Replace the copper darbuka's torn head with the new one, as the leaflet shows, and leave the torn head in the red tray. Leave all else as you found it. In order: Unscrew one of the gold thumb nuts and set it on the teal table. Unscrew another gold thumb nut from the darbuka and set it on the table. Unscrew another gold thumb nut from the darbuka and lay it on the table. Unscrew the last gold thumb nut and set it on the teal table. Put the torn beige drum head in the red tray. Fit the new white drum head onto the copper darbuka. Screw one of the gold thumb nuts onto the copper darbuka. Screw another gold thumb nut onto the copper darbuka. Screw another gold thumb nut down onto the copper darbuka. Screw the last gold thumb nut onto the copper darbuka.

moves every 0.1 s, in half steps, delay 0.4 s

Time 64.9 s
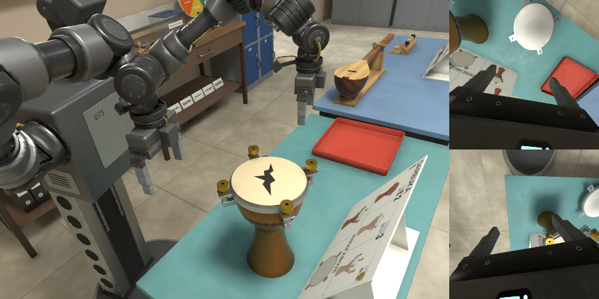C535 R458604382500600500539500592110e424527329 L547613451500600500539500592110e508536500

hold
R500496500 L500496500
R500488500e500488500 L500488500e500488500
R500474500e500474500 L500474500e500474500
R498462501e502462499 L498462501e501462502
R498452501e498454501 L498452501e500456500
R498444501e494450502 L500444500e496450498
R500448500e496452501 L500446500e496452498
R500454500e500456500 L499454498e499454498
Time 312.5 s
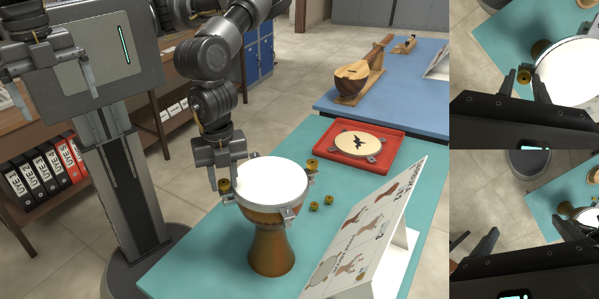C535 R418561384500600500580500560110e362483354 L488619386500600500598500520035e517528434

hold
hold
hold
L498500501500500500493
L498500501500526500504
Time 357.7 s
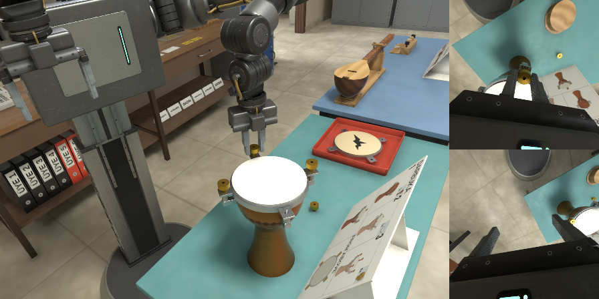C535 R418561384500600500580500560110e362484354 L508620419500600500597500526027e539528465

L500500500500626500500
L502500499500626500500
L502500499500626500500e496488498
L502500499500626500500
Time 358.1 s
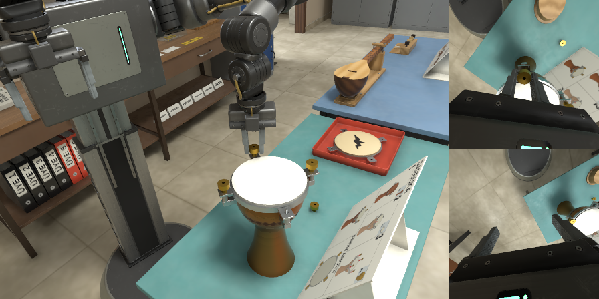C535 R417561384500600500580500560110e362484354 L508620419500600500598500483027e539527465

L502500499500626500500
L500500497500626500500e495488496
L500500497500626500500
L500500497500626500500
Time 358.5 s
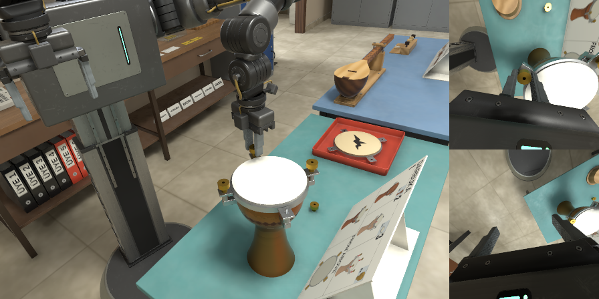C535 R417561384500600500580500560110e362484354 L508620419500600500549500413027e538525465

L500500497499626498500e495488496
L499500496499626498500
L499500496500626500500
L499500496500626500500e494488495
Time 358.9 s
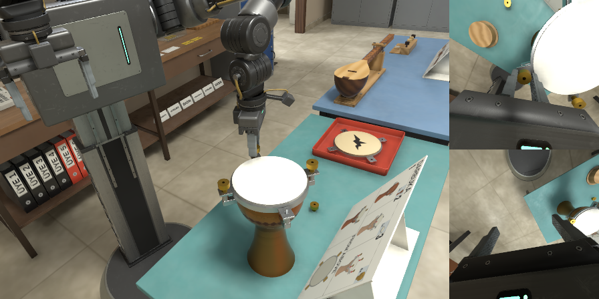C535 R417561384500600500580500561110e362484354 L508620419500600500464500407027e537523464

L501500494500626500500
L501500494500628500500
L499500496498626501500e495490496
L500502497498626501500
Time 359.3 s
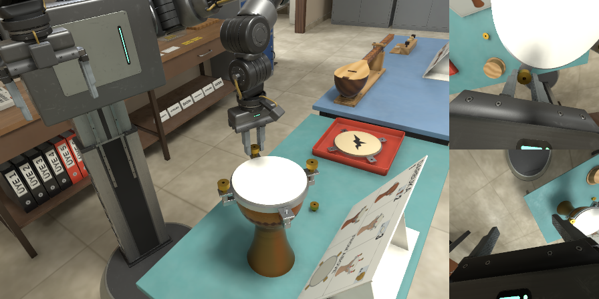C535 R417561384500600500580500560110e362484354 L508620419500600500405500469027e537521464

L500500497498626501500
L499500496500626500500e501502502
L499500496500626500500
L500500497500626500500
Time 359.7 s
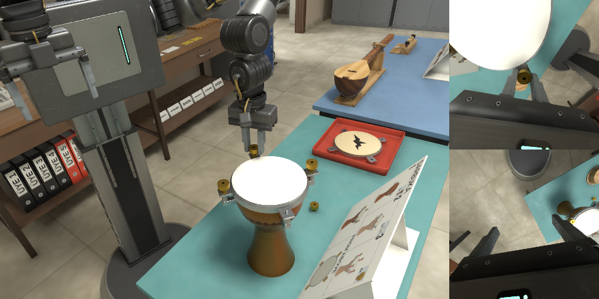C535 R417561384500600500580500560110e362484354 L508620419500600501416500554027e535519463

L500500497500600500510
L500500497500552500508
L502500499500516500500
hold
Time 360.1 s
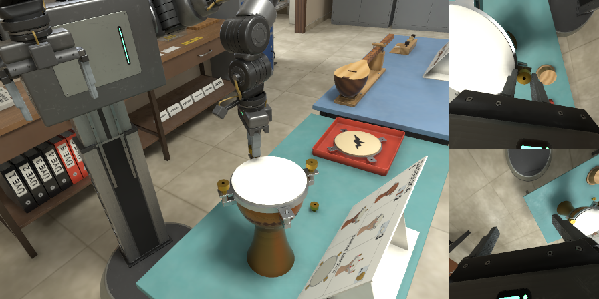C535 R417561384500600500580500560110e362484354 L508620419500600500488500599027e535518463

L500500503500472500500
L498500501500426500500
L498500501500390500500
L500500500500376500500e505508504
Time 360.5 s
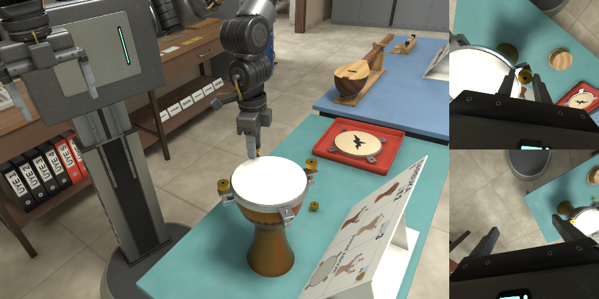C535 R417561384500600500580500560110e362484354 L508620418500600500533500594035e535518463

L500500500500372500500
L500500500500372500500
L500500500500374500500
L500500500500374500500e504508502
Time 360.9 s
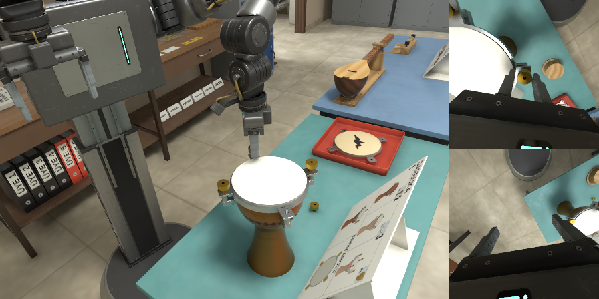C535 R417561384500600500580500560110e362484354 L508620419500600500491500600035e536519463

L500500500500374500500
L500500500500374500500
L500500500500374500500
L500498500499374498500e501504502
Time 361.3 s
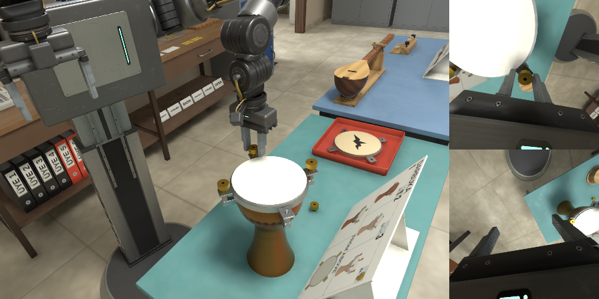C535 R417561384500600500580500560110e362484354 L508620419500600500417500556035e537522464

L498500501500374500500
L498500501500374500500
L500500500500372500500
L500500500500374500500e502508499
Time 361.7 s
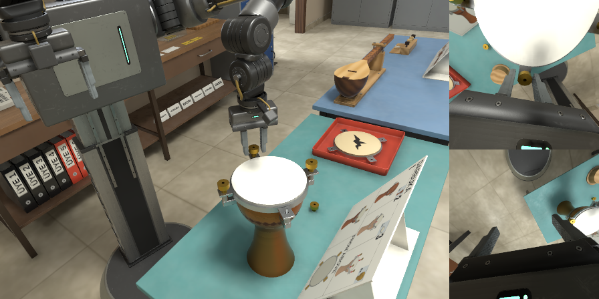C535 R417561384500600500580500560110e362484354 L508620419500600500404500472035e538524465

L500500500500374500500
L500500500500374500500
L500500500500374500500e503510500
L500500500500374500500e499496498
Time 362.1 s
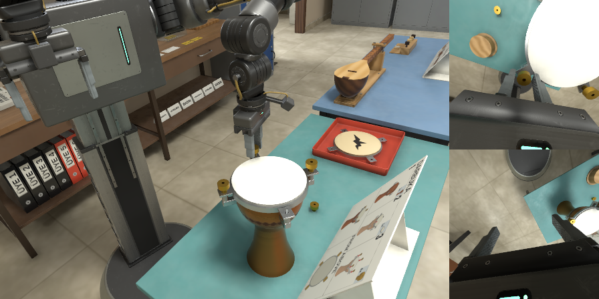C535 R417561384500600500580500560110e362484354 L508620419500600500462500408035e539526465

L500500500500372500500e495484496
L498498501500374500500
L497498500500374500500
L498500501501374502500e504510502
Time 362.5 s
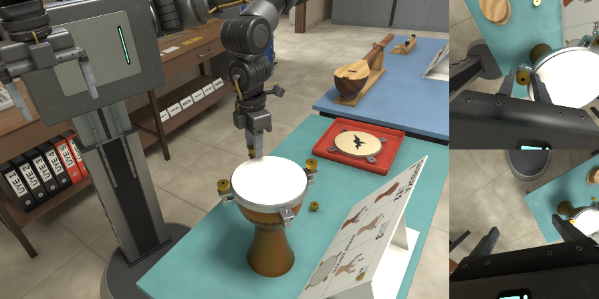C535 R417561384500600500580500560110e362484354 L508620419500600500547500412035e539528465

L502500499498400501500
L502500499500446500500
L500500500500484500500
hold
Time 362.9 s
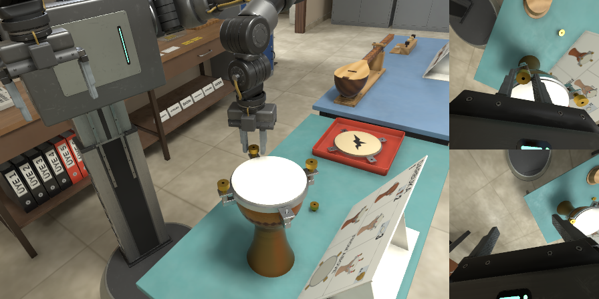C535 R417561384500600500580500560110e362484354 L508620419501600500598499480035e539527465

L498500501
L498500501500502500485
hold
L500500500500500500500
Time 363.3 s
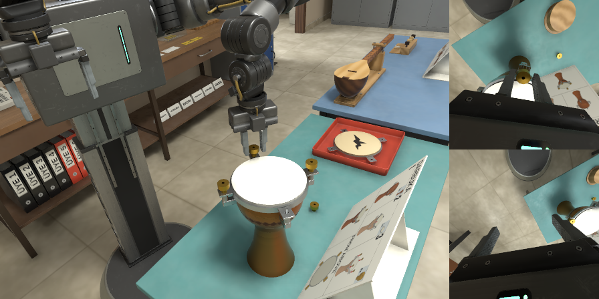C535 R418561384500600500580500560110e362484354 L508620419500600500597500526035e539528465

hold
L500500500500508500500
L500500500500548500500
L500500500500592500500e496488498
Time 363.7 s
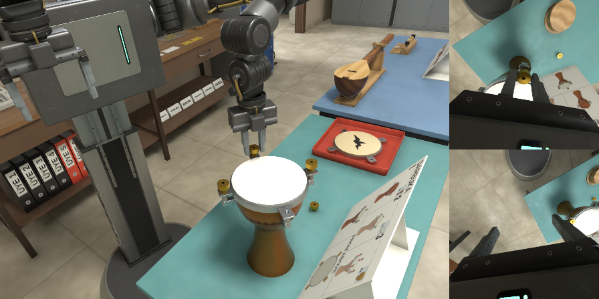C535 R417561384500600500580500560110e362484354 L508620419500600500597500525027e539528465

L502500499500618500500
L503500500500624500500
L502500499500624500500e496488498
L502500499500624500500
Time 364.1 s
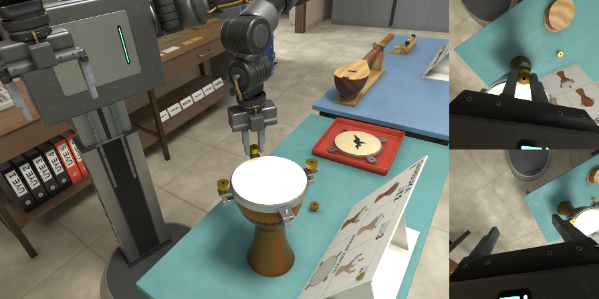C535 R417561384500600500580500560110e362484354 L508620419500600500599500513026e539528465

L500500497500624500500
L500500497500626500500e496488498
L500500497500624500500
L500500497500624500500
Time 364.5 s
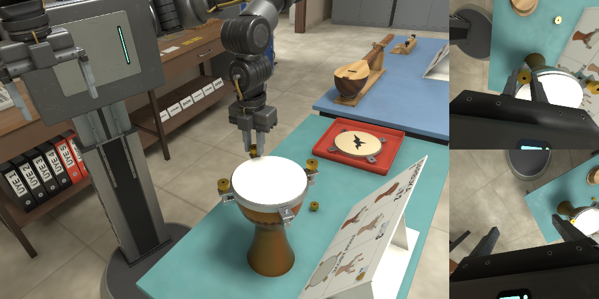C535 R417561384500600500580500560110e362484354 L508620419500600500576500434025e538526465

L500500497500624500500e496488498
L500500497498626501500
L499500496498626501500
L499500496500624500500e495484496
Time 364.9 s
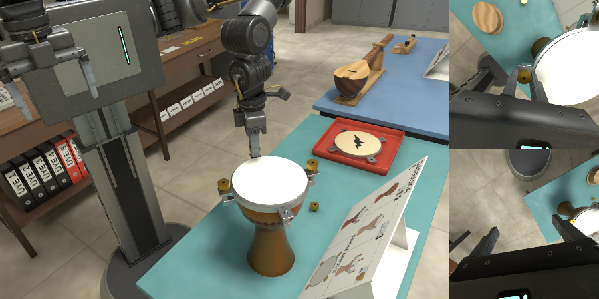C535 R417561384500600500580500561110e362484354 L508620419500600500509500400025e537523464

L499500496498624501500
L499502496498624501500
L499502496498624501500e495490496
L501500494498618501500
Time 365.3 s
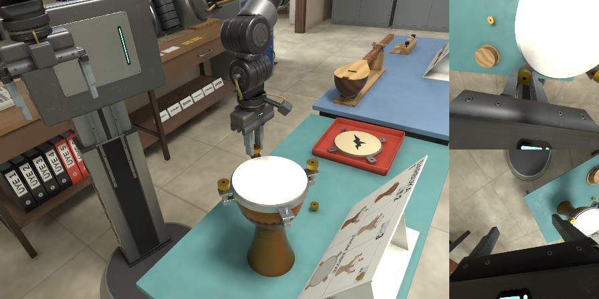C535 R417561384500600500580500561110e362484354 L508620419500600501422500437025e537522464

L502500496500592500500
L499500496500562500500
L500500497498544501500
L500500497498540501500
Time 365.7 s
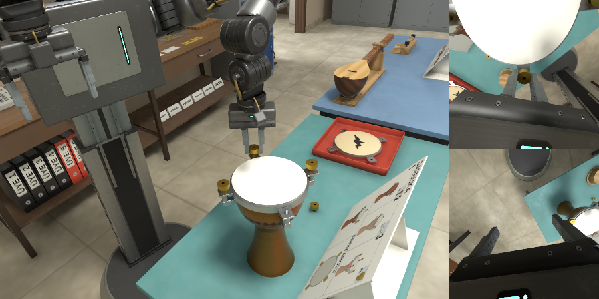C535 R417561384500600500580500560110e362484354 L508620419500600500402500519025e536519463

L500500497500538500500
L499500496500538500500
L500500497500538500500
L500500497500540500500
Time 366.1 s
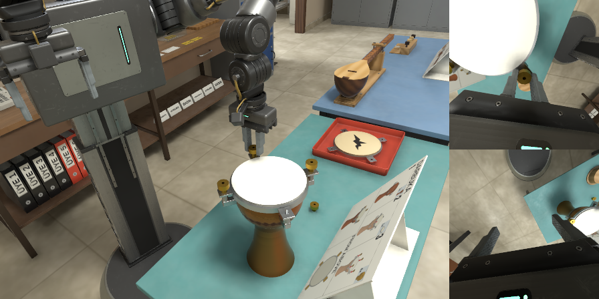C535 R417561384500600500580500560110e362484354 L508620419500600500421500562025e535518463

L500500497500540500500e505510504
L500500497500540500500
L500500497500538500500
L500500497500538500500
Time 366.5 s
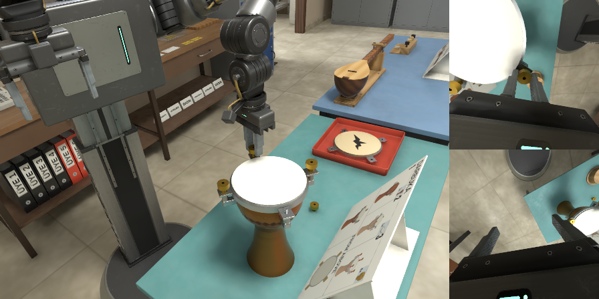C535 R417561384500600500580500560110e362484354 L508620419500600500444500583025e535518463

L499500496500540500500
L499500496500540500500
L500500497500540500500
L500500497500538500500
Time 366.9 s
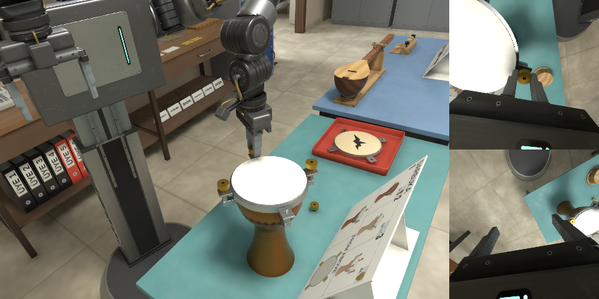C535 R417561384500600500580500560110e362484354 L508620419500600500466500594025e536519463

L499500498500538500500
L499500498500538500500
L499500498500530500500
L500500500500496500500
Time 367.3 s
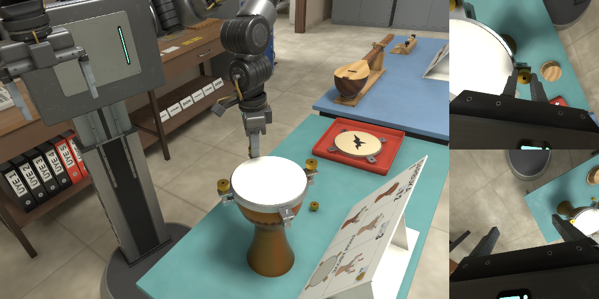C535 R417561384500600500580500560110e362484354 L508620419500600500494500600025e535518463

hold
hold
hold
hold
